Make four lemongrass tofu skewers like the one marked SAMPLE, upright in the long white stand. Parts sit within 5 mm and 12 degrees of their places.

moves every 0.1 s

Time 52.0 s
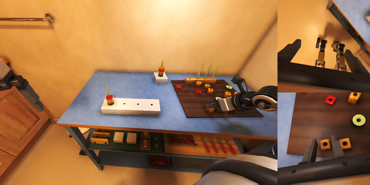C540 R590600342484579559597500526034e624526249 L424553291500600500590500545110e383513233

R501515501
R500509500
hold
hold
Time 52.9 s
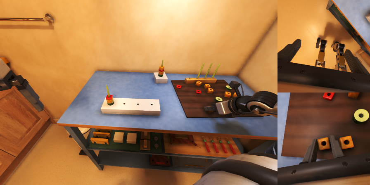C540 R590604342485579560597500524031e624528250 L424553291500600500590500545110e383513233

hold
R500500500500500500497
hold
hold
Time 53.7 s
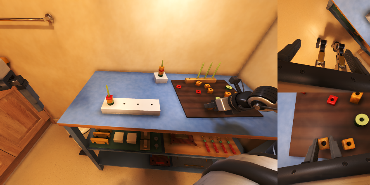C540 R587598343485579559597500524025e624527250 L424553291500600500590500545110e383513233

R467472513500501500500e501509518
R461475519500502500500e502512530
R458478521500503500500
R456480521500503500500
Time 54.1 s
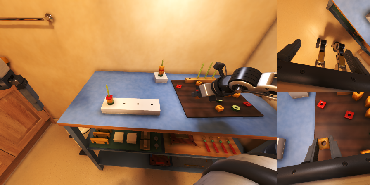C540 R569587351487579560598500521025e624531263 L424553291500600500590500545110e383512233

R454482519500503500500
R453484515500504500500
R452485510501504500500
R451486506501504501500
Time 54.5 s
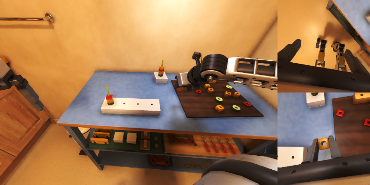C540 R548580357491579561599500515025e618532287 L424553291500600500590500545110e383512233

R450487502500504501500
R450487498500504500500
R450488495500505500500e458494548
R450489492500505500500e453492545
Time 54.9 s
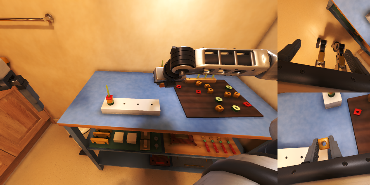C540 R525574356495579562600500508025e602531309 L424554291500600500590500545110e383513233

R450490490500504500500e449492540
R450491490500504500500e448491534
R450491490500504500500
R450491490500503500500
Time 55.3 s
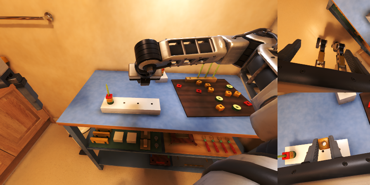C540 R503569351499579562600500502025e579525325 L424552291500600500590500545110e383512233

R449491491500503501500
R449493493500503501500
R448493496500503500500
R449494498500502500500
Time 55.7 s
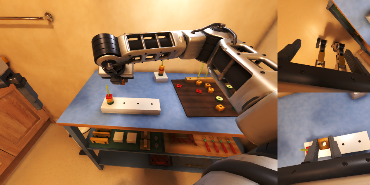C540 R480565348502579561600500496025e553524330 L424552291500600500590500545110e383512233

R453495499500501500500
R463497500
R474499501
R487500502
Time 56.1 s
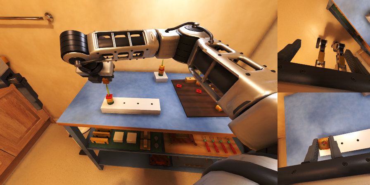C540 R466564348503579561600500496025e536523329 L424552291500600500590500545110e383512233

R496500501
hold
hold
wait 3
R501500501
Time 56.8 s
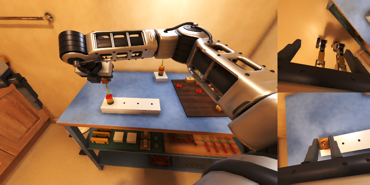C540 R465564348503579561600500496025e535523329 L424552291500600500590500545110e383512233

hold
hold
hold
R500510500
R499521501
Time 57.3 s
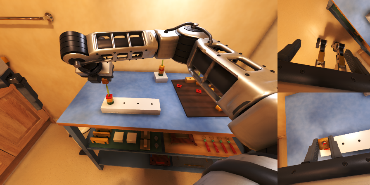C540 R466566349503579562600500496025e535524329 L424552291500600500590500545110e383512233

R499532501
R499538500e499516501
R500534499e499513500
R500524499
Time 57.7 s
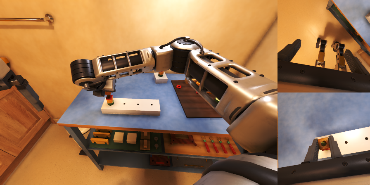C540 R465582349503579562600500496025e534532329 L424554291500600500590500545110e383513233

R500513500
hold
hold
hold
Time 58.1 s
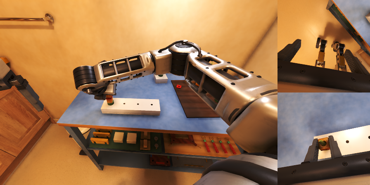C540 R465585349503579562600500496025e534533329 L424553291500600500590500545110e383513233

R500500500500500500515
hold
hold
hold
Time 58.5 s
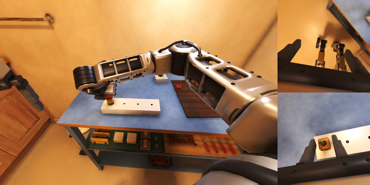C540 R465585349503579562600500496040e534533329 L424553291500600500590500545110e383513233

R500495496
R500486488
R503476481
R511467477499500500500
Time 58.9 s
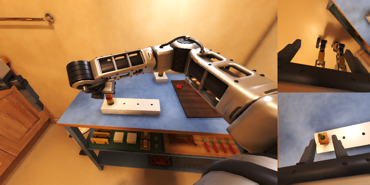C540 R467577343502579561600500496040e534530329 L424553291500600500590500545110e383513233

R524468482497500500500e520473502
R538476493496500500500e537474503
R548484503495500500500e550487502
R551492509494500500500e556496499
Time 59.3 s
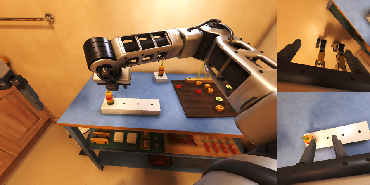C540 R484567341502583556600500497040e549521330 L424553291500600500590500545110e383512233

R551497514494499500500
R551499516495499500500
R550501518496500500500
R549503519
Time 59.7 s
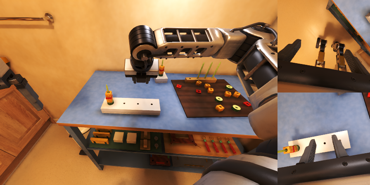C540 R506567348501586551600501498040e575523326 L424553291500600500590500545110e383512233

R549505520499499499500
R549506520
R549506521
R548506521500499500500
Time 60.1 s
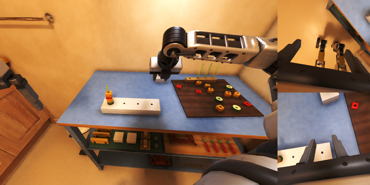C540 R528569357500587550600500499040e596527315 L424553291500600500590500545110e383512233

R547507522
R547508523
R547508523
R547508523501499500500
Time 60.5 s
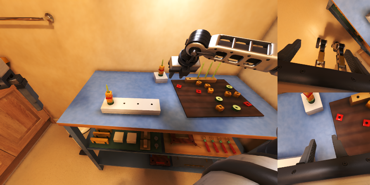C540 R549573367500587550600500500040e609530302 L424553291500600500590500545110e383512233

R547508523502499500500
R547509524503499500500
R546510524505499500500
R546511524505499500500
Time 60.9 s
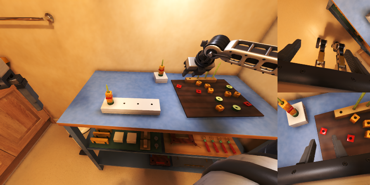C540 R570577378499584555600501502040e615531292 L424553291500600500590500545110e383512233

R546510525505500499500
R545510525505500499500
R544512525505499500500
R542512526
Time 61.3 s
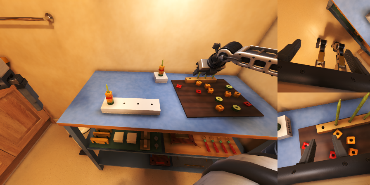C540 R590582390498580560600500503040e617531289 L424553291500600500590500545110e383512233

R535511523502500500500
R524509519
R514506512
R505503505
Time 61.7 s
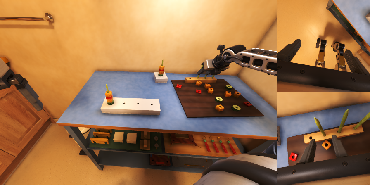C540 R600586397498579561600500503040e615532293 L424553291500600500590500545110e383512233

R501500501
hold
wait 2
R499510508500500500489
R499520517
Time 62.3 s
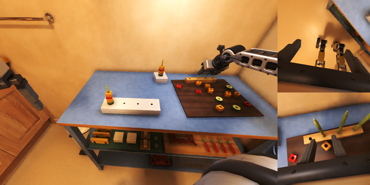C540 R600587399498579561600500503029e614532295 L424553291500600500590500545110e383512233

R499521520e487503522
R500515518e487501519
R500507511e492500512
hold
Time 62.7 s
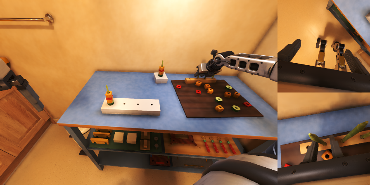C540 R599595406498579561600500503029e609534302 L424553291500600500590500545110e383513233

R500500500
hold
hold
hold
R500500500500500500477
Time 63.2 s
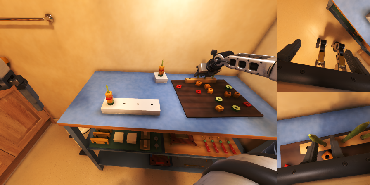C540 R599595406498579561600500503029e609534302 L424553291500600500590500545110e383512233

hold
hold
hold
R500495500
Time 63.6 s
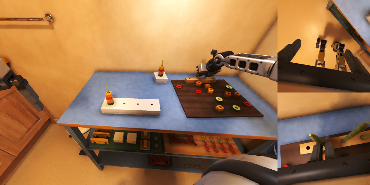C540 R599595406498579561600500503007e609534302 L424553291500600500590500545110e383512233

R500485500
R499473499
R496464497
R485467490
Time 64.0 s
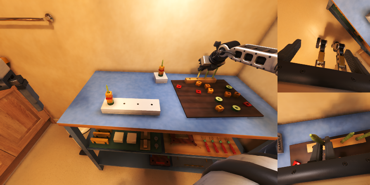C540 R598582405498579561600500503007e610532300 L424553291500600500590500545110e383512233

R468478482
R457488477
R453494476500501500500
R453496476
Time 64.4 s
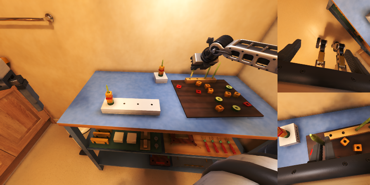C540 R579577394499579562600500502007e613531296 L424553291500600500590500545110e383512233

R452497477
R452498477499501500500
R452499477
R452500477500501501500
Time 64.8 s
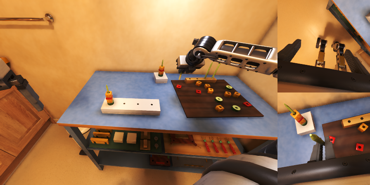C540 R558576384500579561600500501007e611531300 L424553291500600500590500545110e383512233

R453500477e487496517 Le500501500
R452500478500501500500
R452500478500502500500
R452502477
